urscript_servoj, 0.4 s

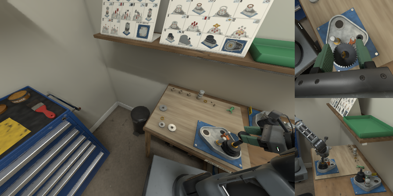R joints 58 3 118 39 85 50, 319 -189 979, 36 61 -71, 86 -51 1, 48. Torso joints 379. Base. Camera 17 189 1408, 67 19 -72, 28 -96 0
servoj([1.0065, 0.0479, 2.0635, 0.6842, 1.4795, 0.8665])
rq_move(124)
set_torso([0.379])
set_base([0.000, 0.000, 0.0000])

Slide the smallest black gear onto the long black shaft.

servoj([1.0667, -0.0716, 2.2223, 0.7589, 1.3649, 0.9439])
rq_move(150)
set_base([0.000, 0.000, -0.0001])
